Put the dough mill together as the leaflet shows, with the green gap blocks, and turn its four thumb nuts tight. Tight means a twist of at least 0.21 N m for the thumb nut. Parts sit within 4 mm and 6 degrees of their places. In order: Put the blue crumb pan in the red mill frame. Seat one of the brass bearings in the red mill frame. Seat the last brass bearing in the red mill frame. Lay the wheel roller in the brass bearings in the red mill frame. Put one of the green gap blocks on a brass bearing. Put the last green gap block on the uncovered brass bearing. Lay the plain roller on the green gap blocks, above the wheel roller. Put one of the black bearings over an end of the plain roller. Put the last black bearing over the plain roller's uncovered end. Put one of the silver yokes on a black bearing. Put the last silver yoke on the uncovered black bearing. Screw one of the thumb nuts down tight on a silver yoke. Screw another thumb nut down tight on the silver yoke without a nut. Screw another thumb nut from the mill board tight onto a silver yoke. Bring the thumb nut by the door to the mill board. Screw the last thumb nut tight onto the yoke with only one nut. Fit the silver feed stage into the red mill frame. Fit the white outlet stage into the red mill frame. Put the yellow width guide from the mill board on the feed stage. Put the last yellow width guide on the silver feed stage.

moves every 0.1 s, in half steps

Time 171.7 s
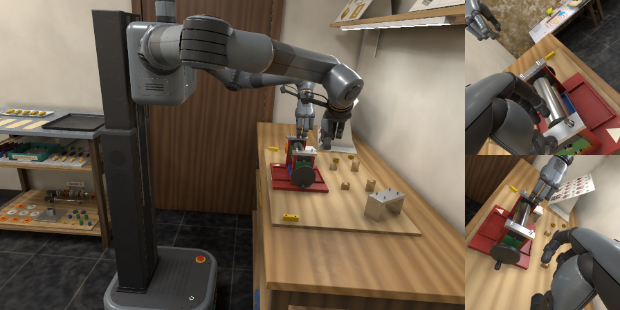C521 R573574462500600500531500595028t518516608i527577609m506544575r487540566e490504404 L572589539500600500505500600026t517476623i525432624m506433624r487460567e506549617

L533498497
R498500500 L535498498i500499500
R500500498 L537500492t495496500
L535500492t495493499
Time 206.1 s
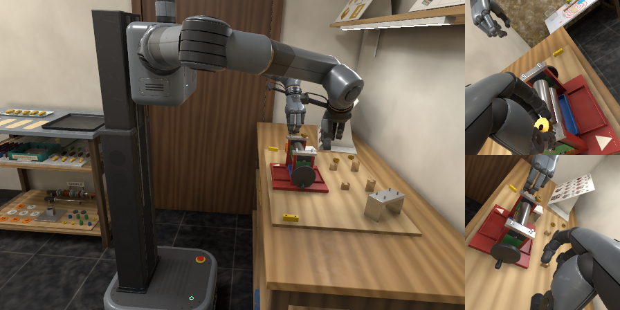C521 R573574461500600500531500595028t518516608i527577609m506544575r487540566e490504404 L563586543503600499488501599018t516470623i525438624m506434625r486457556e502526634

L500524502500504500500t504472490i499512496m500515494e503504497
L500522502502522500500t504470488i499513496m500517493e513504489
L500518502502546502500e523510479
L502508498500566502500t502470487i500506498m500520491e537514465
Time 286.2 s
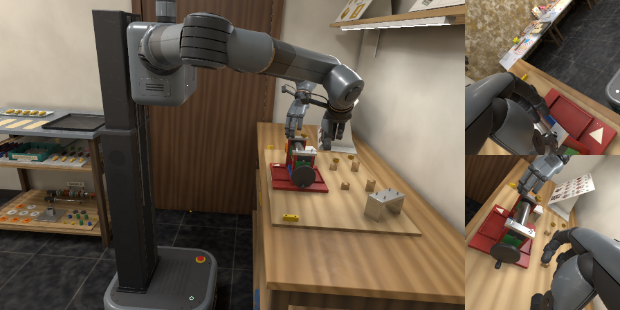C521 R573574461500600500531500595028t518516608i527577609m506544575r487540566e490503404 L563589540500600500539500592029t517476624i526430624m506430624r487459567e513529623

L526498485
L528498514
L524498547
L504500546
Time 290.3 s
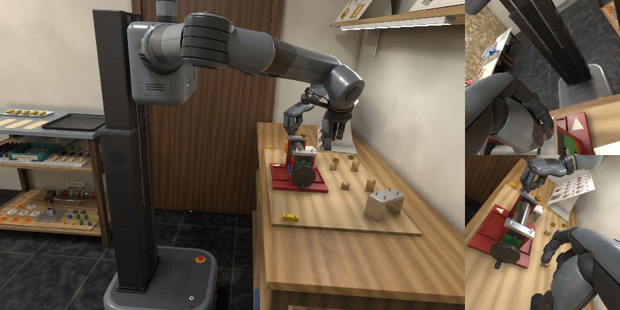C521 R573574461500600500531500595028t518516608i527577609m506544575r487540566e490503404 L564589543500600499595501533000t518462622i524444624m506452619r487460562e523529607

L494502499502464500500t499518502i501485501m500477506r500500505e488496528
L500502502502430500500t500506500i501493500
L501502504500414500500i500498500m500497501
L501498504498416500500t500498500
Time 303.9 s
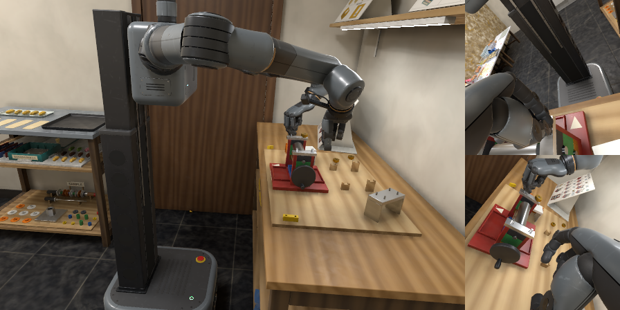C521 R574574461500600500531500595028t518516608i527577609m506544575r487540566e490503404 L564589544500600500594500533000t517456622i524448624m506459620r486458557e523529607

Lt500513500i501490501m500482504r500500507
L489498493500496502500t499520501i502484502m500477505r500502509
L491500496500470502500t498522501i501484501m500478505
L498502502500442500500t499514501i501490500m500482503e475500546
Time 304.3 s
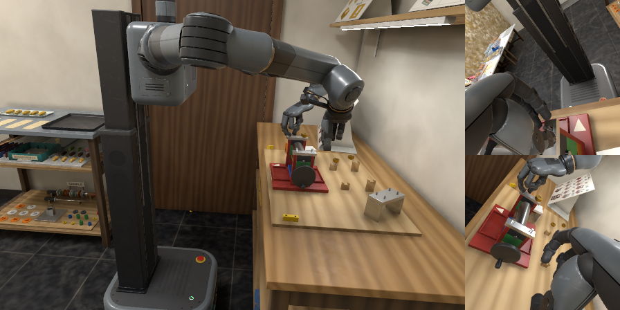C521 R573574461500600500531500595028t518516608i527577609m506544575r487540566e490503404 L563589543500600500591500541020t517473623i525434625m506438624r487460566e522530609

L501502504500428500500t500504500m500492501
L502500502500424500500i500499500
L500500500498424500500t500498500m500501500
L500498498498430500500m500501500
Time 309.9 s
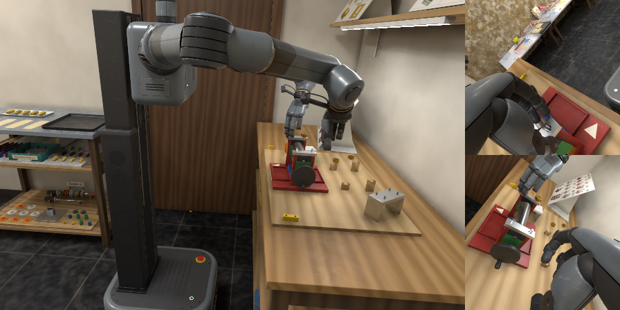C521 R573574461500600500531500595028t518516608i527577609m506544575r487540566e490503404 L563590544500600500539500592029t517476623i526431625m506430625r487460567e511529625

hold
hold
hold
hold
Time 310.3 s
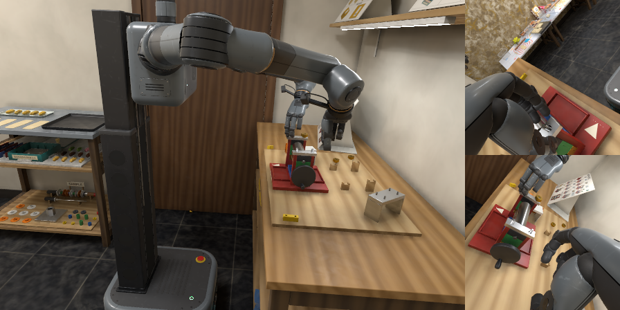C521 R573574461500600500531500595028t518516608i527577609m506544575r487540566e490503404 L563590543500600500539500592029t517476623i526431625m506430625r487460567e511529625

L500482502t500506500i501494500m500494500
L500464500t500509500i501491500m500491500
L502442502500496500500
L505430507500492500500
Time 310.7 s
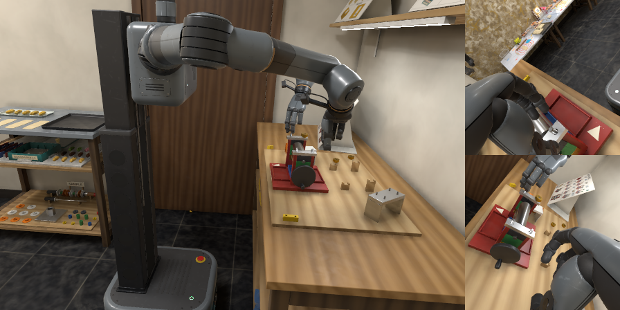C521 R573574461500600500531500595028t518516608i527577609m506544575r487540566e490503404 L563583544500600500538500592044t517483623i526423625m506423625r487460567e511526626

L516442518500484500500e492468517
L526472528500476502500e488476518
L540508542500464502500
L550536552500454500500
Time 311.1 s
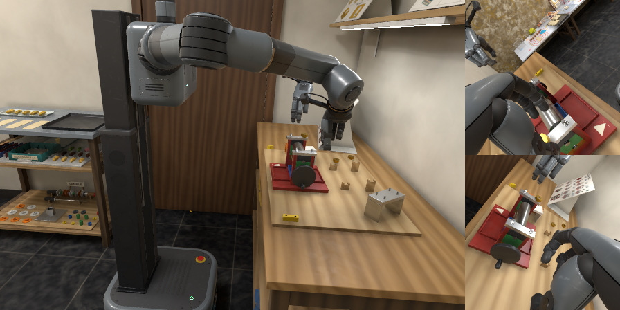C521 R573574461500600500531500595028t518516608i527577609m506544575r487540566e490503404 L569576549500600500521500598047t517485623i526422625m506422625r487460567e509522629

L556554560500448500500
L560562561500444500500
L565566556500442500500
L569566546500442498500
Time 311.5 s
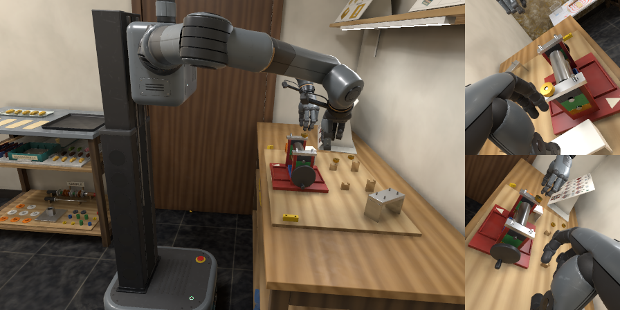C521 R573574461500600500531500595028t518516608i527577609m506544575r487540566e490503404 L582589562499600500480500598047t517485623i526422625m506422625r487460567e505525632

L576564538500442498500
L580566528500442498500
L584566517500440498500e526528465
L587566507500440498500e533530454
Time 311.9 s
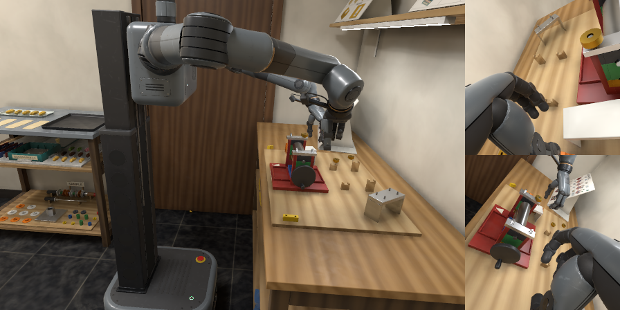C521 R573574461500600500531500595028t518516608i527577609m506544575r487540566e490503404 L598603568499600500441499581047t517485623i526422625m506422625r487460567e509531627

L588562501500444498500
L584560499500446498500
L572552498500454498500
L558542497501462496500
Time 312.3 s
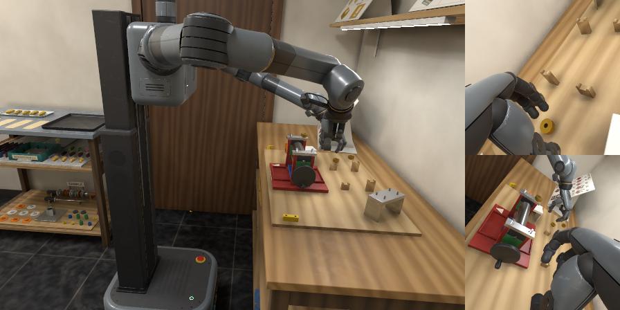C521 R573574461500600500531500595028t518516608i527577609m506544575r487540566e490503404 L616615568498600499415499552047t517485623i526422625m506422625r487460567e517538613

L542530497501472496500
L527518498500482498500
L515508499
hold
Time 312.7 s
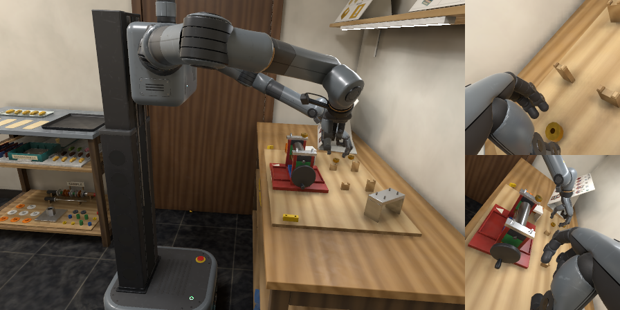C521 R573574461500600500531500595028t518516608i527577609m506544575r487540566e490503404 L622619567499600499408500539047t517485623i526422625m506422625r487460567e520541604

hold
L500500500
hold
L500502500t500496500i500503500m500503500
L500512500t500494500i500505500m500505500
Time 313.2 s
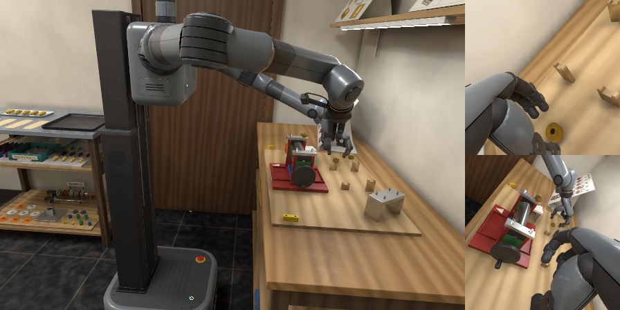C521 R573574461500600500531500595028t518516608i527577609m506544575r487540566e490503404 L622620567500600500408500540046t517484623i526422625m506422625r487460567e520542604

L500524500t500494500m500505500
L500530498t500496500i500505500m500505500
L500528498t500497500i500505500m500505500
L500520500t500497500i500505500m500505500
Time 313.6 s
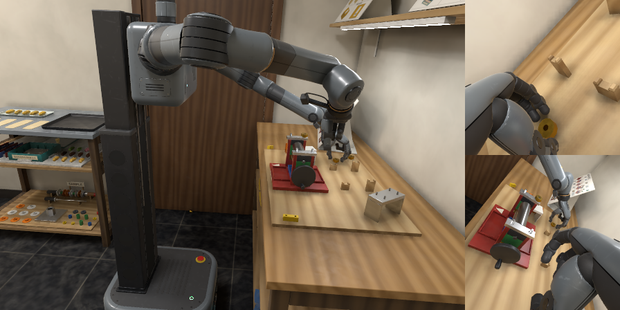C521 R573574461500600500531500595028t518516608i527577609m506544575r487540566e490503404 L622625567500600500408500540033t517478623i526429625m506429625r487460567e520544600

L500512500t500497500i500505500m500505500
L500506500t500497500i500505500m500505500
L500504500t500496500i500505500m500505500
Lt500496500i500505500m500505500
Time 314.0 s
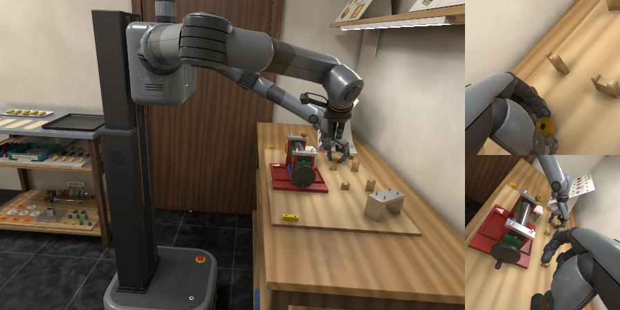C521 R573574461500600500531500595028t518516608i527577609m506544575r487540566e490503404 L622627567500600500408500540025t517476624i525435625m506435625r487460567e520544599

Lt500495500i500505500m500505500
Lt500499500i500501500m500506500
Lt501487497i500505498m500505497r500500499
Lt503475492i499510496m500509495r500500497
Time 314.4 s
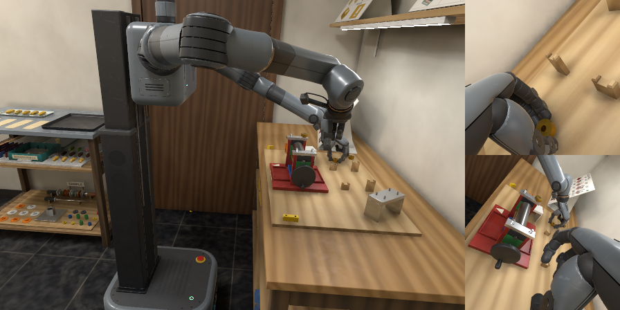C521 R573574461500600500531500595028t518516608i527577609m506544575r487540566e490503404 L623626567500600500408500540022t516477624i525438625m506439625r487460567e521544598

Lt504465487i499515494m500513492
L500498500i499514495m500513494r500500497
L500492498i499516494m500514493r500500497
L495482495m500514494r500500497
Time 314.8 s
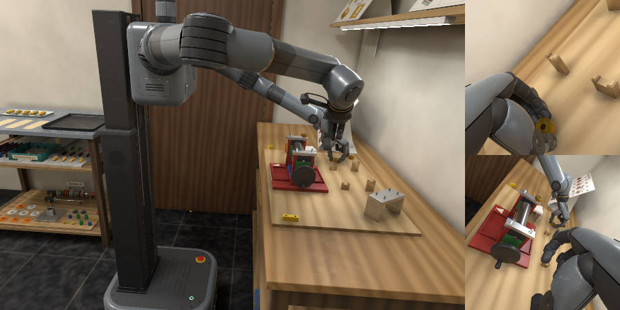C521 R573574461500600500531500595028t518516608i527577609m506544575r487540566e490503404 L623626567500600500408500540018t517473623i525438624m506439624r487460563e520544599

L487472487r500500497
L473462467500504500500
L459458444500510500500r500499497
L449454427500512500500e487486538
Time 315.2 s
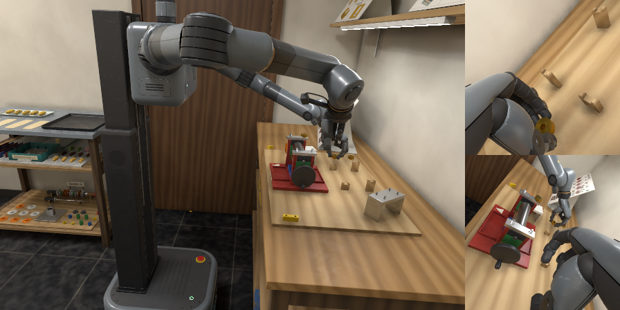C521 R573574461500600500531500595028t518516608i527577609m506544575r487540566e490503404 L617619560500600500409500542018t517473623i525438624m506438624r487460559e517543607

L443448415500512500500
L438444410500514500500m500515493r500499498
L436446412500514502500
L437446414500514502500
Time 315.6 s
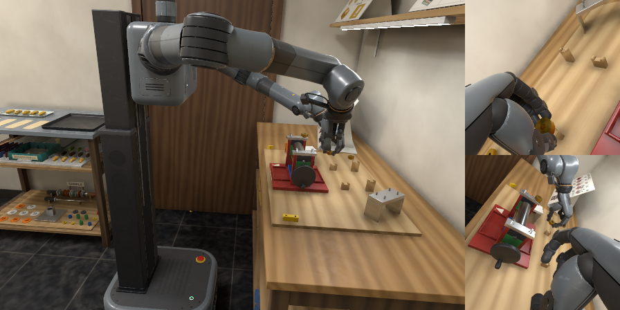C521 R573574461500600500531500595028t518516608i527577609m506544575r487540566e490503404 L604607542501600500414501551018t517473623i525438624m506439624r487458557e515541613

L438446412500514502500
L438444410500512502500
L438444410500512502500e515486487
L438444412502514502500
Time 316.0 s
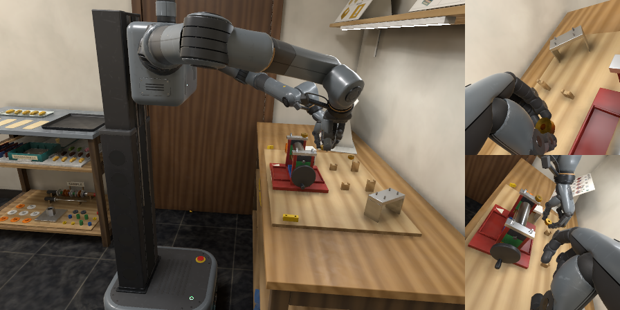C521 R573574461500600500531500595028t518516608i527577609m506544575r487540566e490503404 L591595524500600499419501558018t517473623i525438624m506439624r487458556e517539612

L439446415502514500500
L441448415500512500500
L446452422500512502500
L455464437500510502500
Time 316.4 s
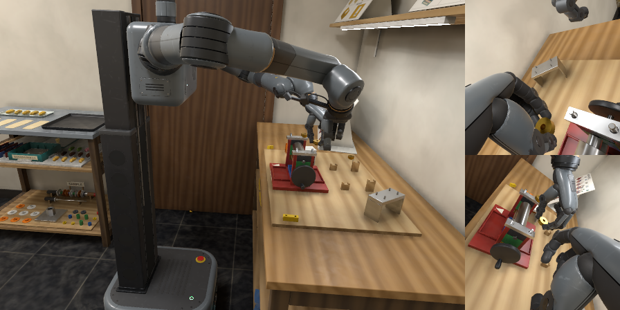C521 R573574461500600500531500595028t518516608i527577609m506544575r487540566e490503404 L578584506500600500425500566018t517473623i525438624m506439624r487458556e521537605

L467480454500508500500
L481504473
L492520490
L497520497t503469488r500499500
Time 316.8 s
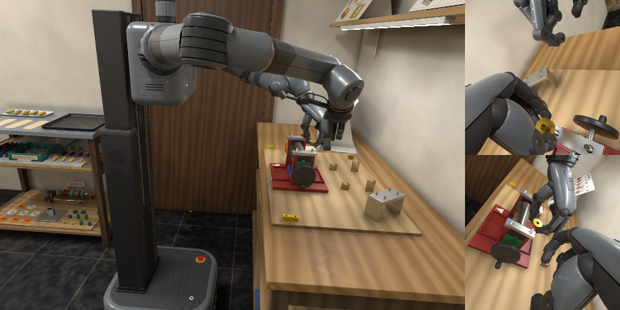C521 R573574461500600500531500595028t518516608i527577609m506544575r487540566e490503404 L573584499500600500427500568018t517473623i525438624m506439624r487458556e522538602

L500508500
hold
hold
hold
hold
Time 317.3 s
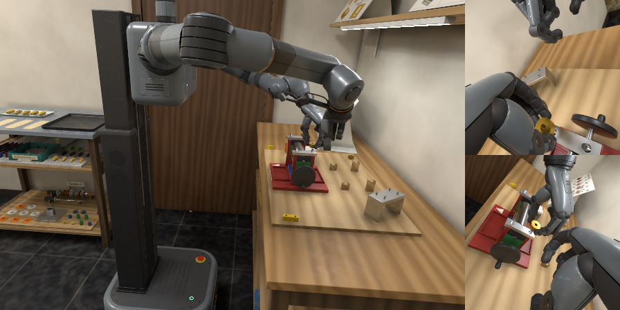C521 R573574461500600500531500595028t518516608i527577609m506544575r487540566e490503404 L573585499500600500427500568018t516473623i525438624m506438624r486457556e522539601

L502500500496500501500
L502502498
L502504500496500501500
L500504500
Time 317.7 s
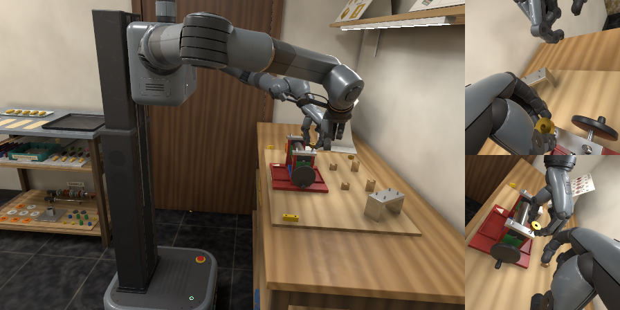C521 R573574461500600500531500595028t518516608i527577609m506544575r487540566e490503404 L574585499499600498427501568018t516473623i525438624m506438624r486457556e522540602

L500508500500500500500
L498510500
L498514500
L500516500500504500500
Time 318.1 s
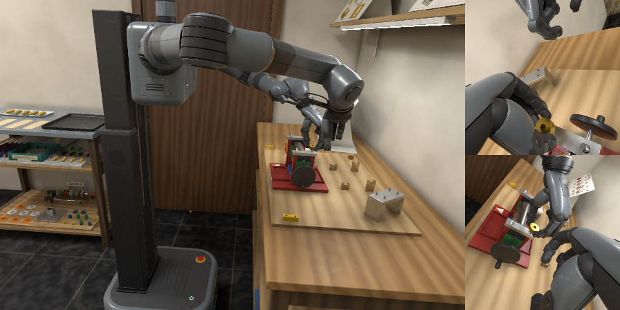C521 R573574461500600500531500595028t518516608i527577609m506544575r487540566e490503404 L574587499499600498427501568018t516473623i525438624m506438624r486457556e521541602

L500510500500522500500e505484507
L498502500500546500500
L498502500500566500500
L500500500500572500500
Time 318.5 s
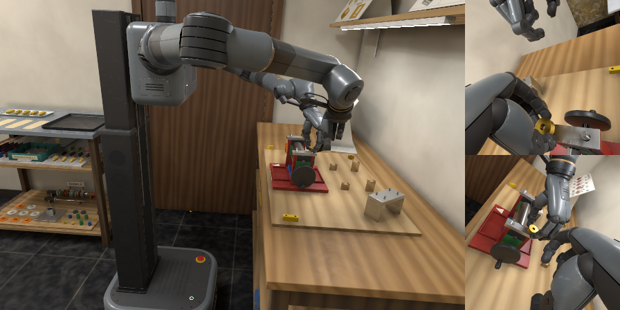C521 R573574461500600500531500595028t518516608i527577609m506544575r487540566e490503404 L574589499499600498451501587018t516473623i525438624m506438624r486457556e523535603

L500500500498548500500
hold
hold
hold
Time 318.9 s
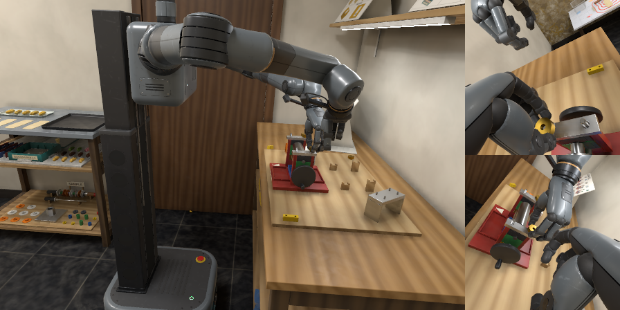C521 R573574461500600500531500595028t518516608i527577609m506544575r487540566e490503404 L574589499498600498470502595018t516473623i525438624m506439624r486457556e525532602

L498498502502500498500t501484496i499508498m500508497
L500498502505500497500t500499500i500501500m500501500
L508498494t500501500i500499500m500499500
L518498486t500501500i500499500m500499500
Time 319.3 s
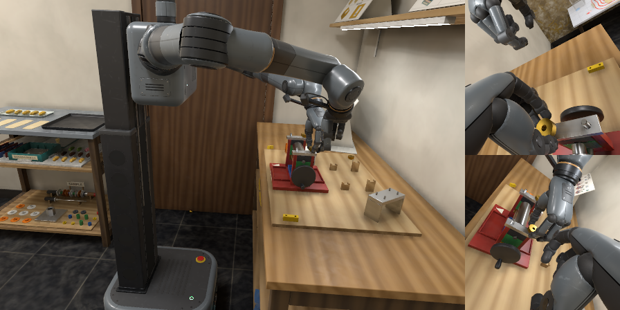C521 R573574461500600500531500595028t518516608i527577609m506544575r487540566e490503404 L574589498500600500470500596023t517478624i525437624m506438624r486457556e525532601

L529498488t500500499i500498500m500497500
L533498497t499498499i500497500m500497500
L515498524t499498499i500496500m500496500
L489498549t500499499
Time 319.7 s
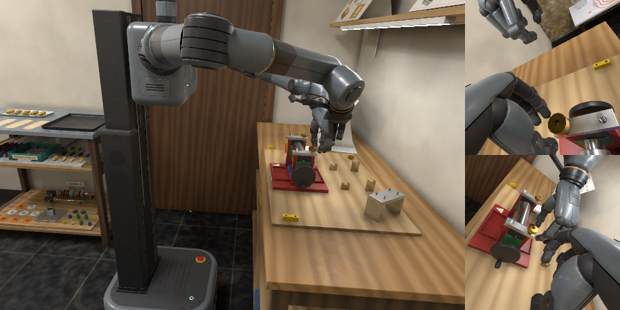C521 R574574461500600500531500595028t518516608i527577609m506544575r487540566e490503404 L579589501500600500470500596028t516478623i525433625m506434625r486457556e526531599

L473500539t500499500i500497500m500496500r500502504
L469500509r500502506
L463502492
L461502491i499512498
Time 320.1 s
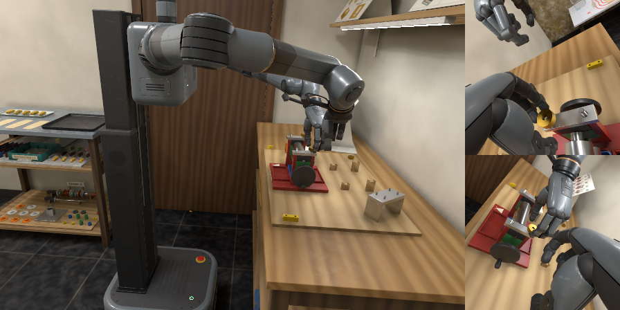C521 R573574461500600500531500595028t518516608i527577609m506544575r487540566e490503404 L573588502500600500470501595035t516477623i526423626m506428625r487459562e524532605

L461502493i499513498
L461504491i499512498m500506499e499498504
L483504474i500504499m500509498
L509502453i500498500m500511497
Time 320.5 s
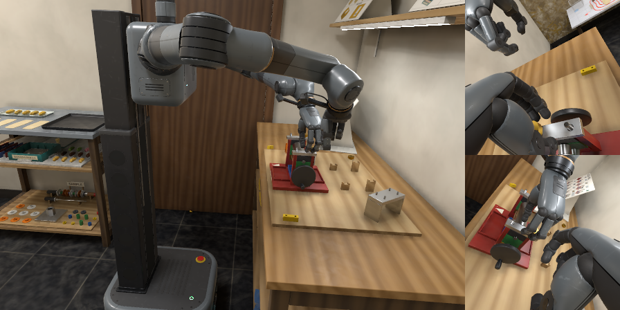C521 R573574461500600500531500595028t518516608i527577609m506544575r487540566e490503404 L568588498500600500470500595028t516477623i525435623m506430625r487459562e524532604

L524502466i500496501
L528500494t500499500i500496501m500501500r500500502
L530498511m500497501r500501503
L535498516
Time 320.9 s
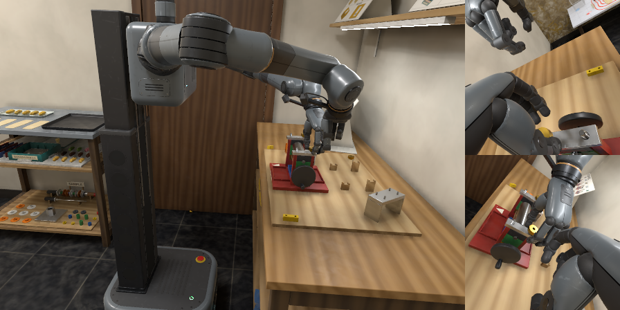C521 R573574461500600500531500595028t518516608i527577609m506544575r487540566e490503404 L573588496499600500470499595033t520481624i526431624m506432624r487460565e526532599

L541500511t495495500
L538500506
L515500524t497492499
L487498546
